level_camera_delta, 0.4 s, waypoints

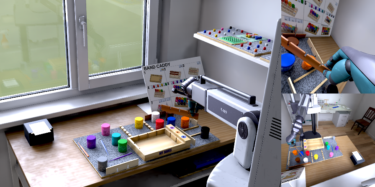R 293 881 1700, 0 100 1, 52 -1 86, 0, tips 15 41 121, 24 54 121, 7 54 122, -8 28 66, -17 30 57. Base. Camera 1000, 1 41 91, 100 -3 0

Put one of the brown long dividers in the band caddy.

R429500452502439501500t507539473i495479490m498479486r500501498l500501500 B500500500
